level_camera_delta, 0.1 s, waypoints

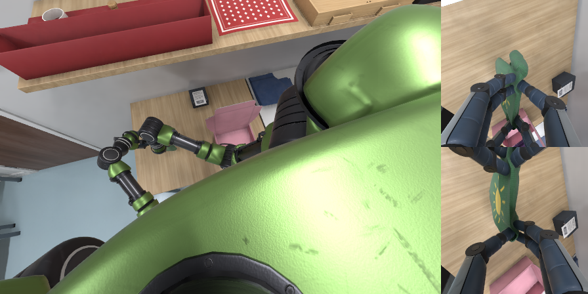R -292 741 274, -12 89 45, 8 -44 90, 0, tips 0 -7 144, 12 6 148, -12 7 148. L -398 741 284, 10 92 37, 17 -38 91, 0, tips 0 12 146, 12 -6 147, -12 -4 148. Base. Camera 1744, 0 95 31, 100 0 0

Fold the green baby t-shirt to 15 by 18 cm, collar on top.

R501481500t500524486i500478488m500478488 L500481500t500471484i500522489m500522487 B500500500
